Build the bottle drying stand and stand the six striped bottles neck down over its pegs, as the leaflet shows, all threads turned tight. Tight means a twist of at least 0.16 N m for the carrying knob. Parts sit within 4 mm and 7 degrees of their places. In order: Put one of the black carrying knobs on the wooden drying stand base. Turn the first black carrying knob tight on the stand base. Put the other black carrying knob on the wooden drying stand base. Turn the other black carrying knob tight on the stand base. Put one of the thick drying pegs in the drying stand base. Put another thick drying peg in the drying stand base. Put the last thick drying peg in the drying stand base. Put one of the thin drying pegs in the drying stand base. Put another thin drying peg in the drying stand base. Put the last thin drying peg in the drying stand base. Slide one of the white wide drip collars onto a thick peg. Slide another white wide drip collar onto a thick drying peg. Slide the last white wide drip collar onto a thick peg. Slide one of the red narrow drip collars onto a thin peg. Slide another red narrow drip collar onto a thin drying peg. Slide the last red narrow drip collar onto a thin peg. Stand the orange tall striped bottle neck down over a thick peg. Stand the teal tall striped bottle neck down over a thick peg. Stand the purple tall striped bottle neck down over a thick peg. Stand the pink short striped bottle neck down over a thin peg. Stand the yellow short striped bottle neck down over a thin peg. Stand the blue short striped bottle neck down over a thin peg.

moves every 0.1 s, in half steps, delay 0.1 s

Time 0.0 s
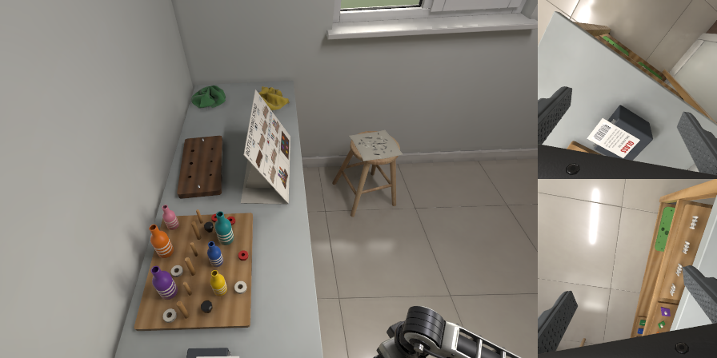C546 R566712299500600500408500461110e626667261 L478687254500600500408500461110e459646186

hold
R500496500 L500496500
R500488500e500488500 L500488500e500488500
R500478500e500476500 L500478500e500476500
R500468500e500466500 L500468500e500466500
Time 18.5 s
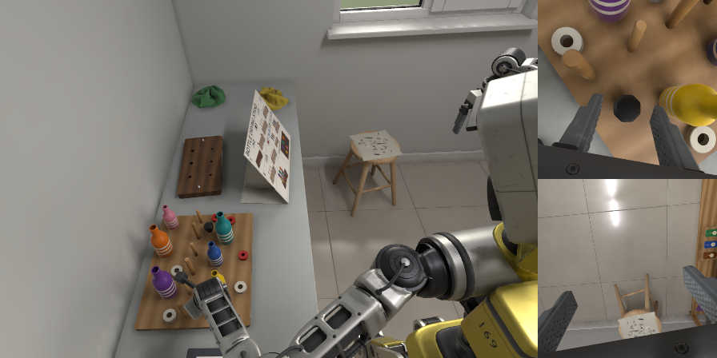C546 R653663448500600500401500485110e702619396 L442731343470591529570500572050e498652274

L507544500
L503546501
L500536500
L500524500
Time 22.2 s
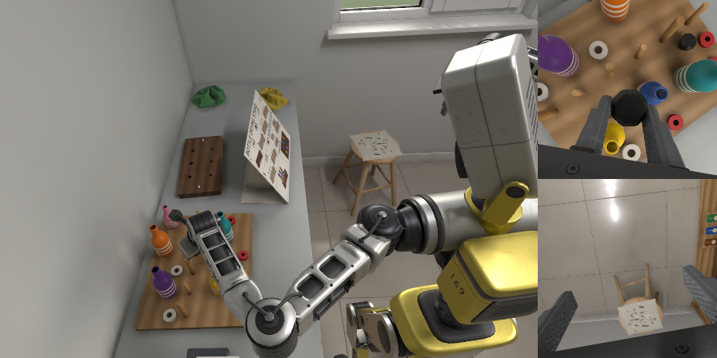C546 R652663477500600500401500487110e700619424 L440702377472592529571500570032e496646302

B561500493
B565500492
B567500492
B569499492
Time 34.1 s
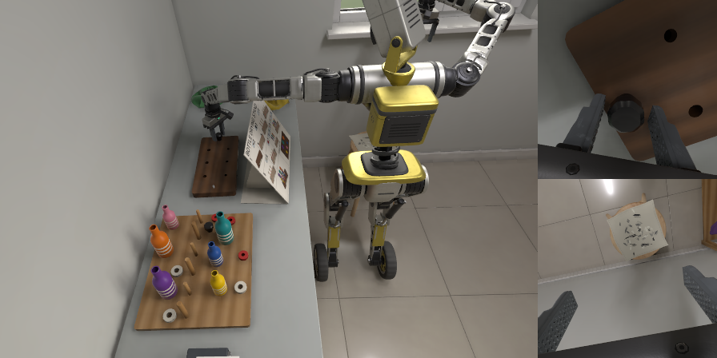C546 R655663606500600500400500498110e697619548 L429739544501600500456500410045e468649494

L500500500497392500500
L500500500500392500500
L500500500500392500500
L500500500500390500500
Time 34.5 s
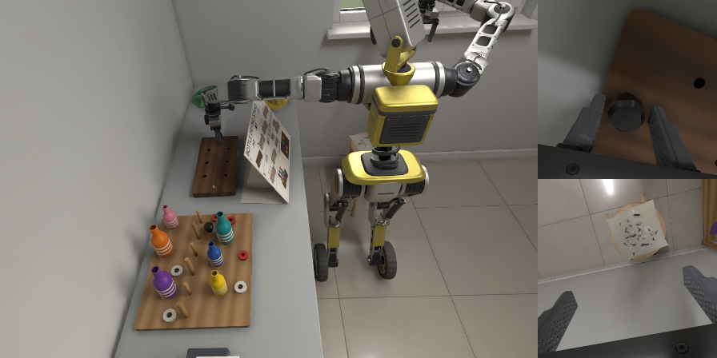C546 R655663606500600500400500498110e697619548 L429739544501600500534500406045e468649494

L500500500498390501500
L500500500498392501500
L500500500500392500500
L500500500500392500500
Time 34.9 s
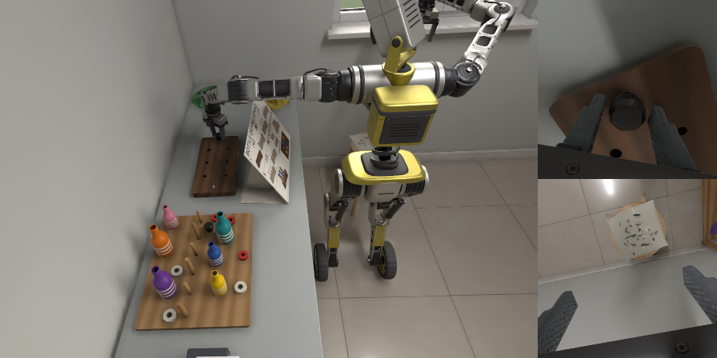C546 R655663605500600500400500498110e697619548 L429739544501600500592499461045e468649494

L500500500499392498500
L500500500499392498500
L500500500498392501500
L500500500498390501500
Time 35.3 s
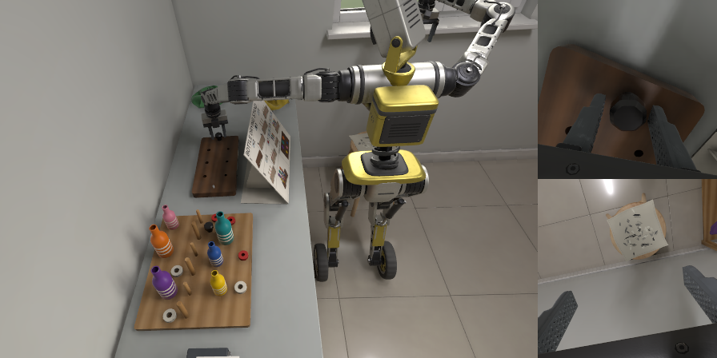C546 R655663606500600500400500498110e697619548 L429739544501600500592499540045e468649494

L500500500498390501500
L500500500500392500500
L500500500500392500500
L500500500497392500500
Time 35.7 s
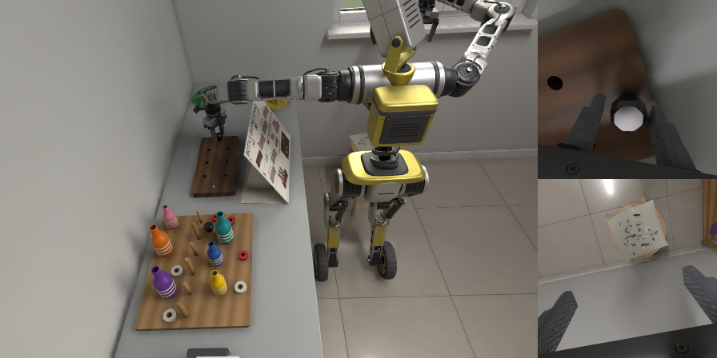C546 R655663606500600500400500498110e697619548 L429739544501600500533500594045e468649494

L500500500497392500500
L500500500500392500500
L500500500500392500500
L500500500498390501500
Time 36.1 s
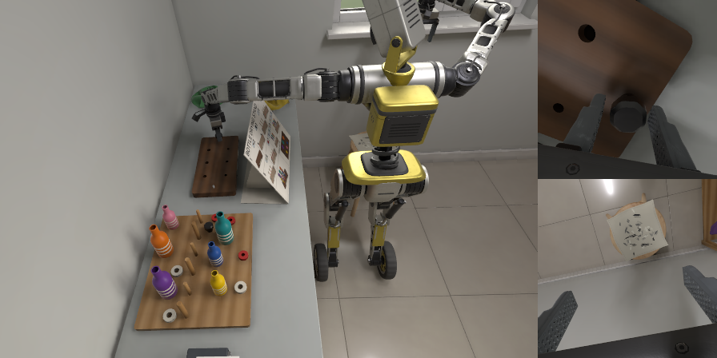C546 R655663606500600500400500498110e697619548 L429739544501600500463500593045e468649494

L500500500497390500500
L500500500500392500500
L500500500500392500500
L500500500500392500500
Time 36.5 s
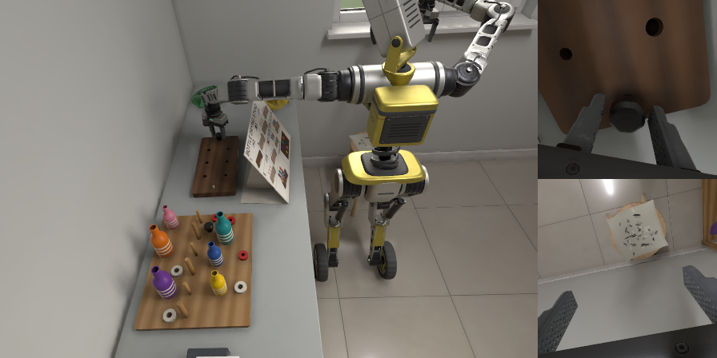C546 R655663606500600500400500498110e697619548 L429739544501600500404501527045e468649494

L500500500499400498500
L500500500499436498500
hold
hold
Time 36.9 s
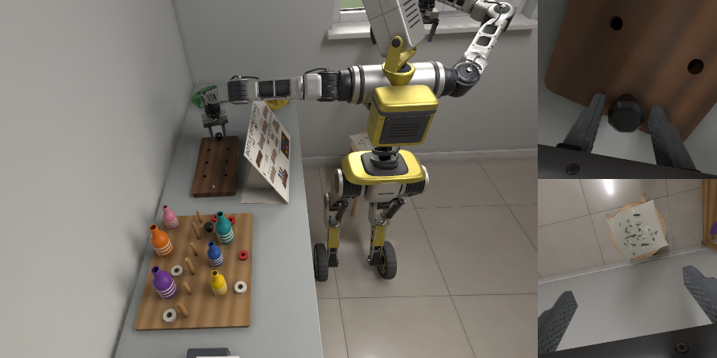C546 R655663606500600500400500498110e697619548 L429739544501600500405501470045e468649494

L500500500500500500460
L500500500500500500460
L500500500500500500462
hold
